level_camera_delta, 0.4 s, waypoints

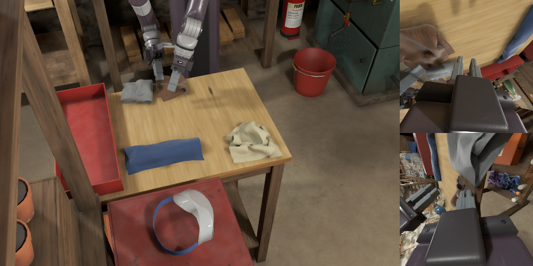R -187 1049 1260, 17 51 -84, -35 83 43, 3. L -128 993 1144, -34 86 -37, -2 -41 -91, 18. Base. Camera 1874, -2 74 68, 100 3 0

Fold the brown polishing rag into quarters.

R494500506502504494499 L499499500501499501500 B500500500
